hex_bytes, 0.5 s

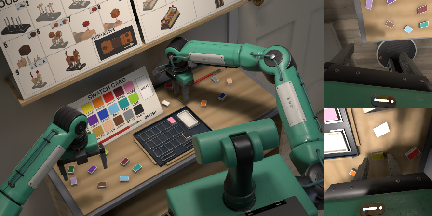R -32 1289 1399, 0 100 0, -60 1 80, 44. L -326 1164 952, 0 100 0, 95 0 32, 110. Base. Camera 1331, -6 70 72, 100 8 0

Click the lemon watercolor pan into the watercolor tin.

7F97FC85A80D8077FE99D800800800800800800000800800800
